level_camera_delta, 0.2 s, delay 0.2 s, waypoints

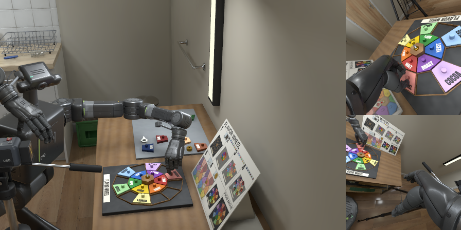R -460 604 1130, -1 100 1, 96 1 -27, 96, tips 15 -12 123, 21 106 124, 4 106 125, -13 107 122, -28 104 102. L -18 943 1428, 0 100 0, 31 0 95, 9, tips 15 -30 124, 15 -64 125, 7 -44 68, -10 -40 60, -22 -41 54. Base. Camera 997, -1 43 90, 100 1 0

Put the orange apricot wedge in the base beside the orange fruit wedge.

R500500500499500500500t500500500 L515484573500486500507t500504500i500496500m500500504r500500505l501501506 B500500500
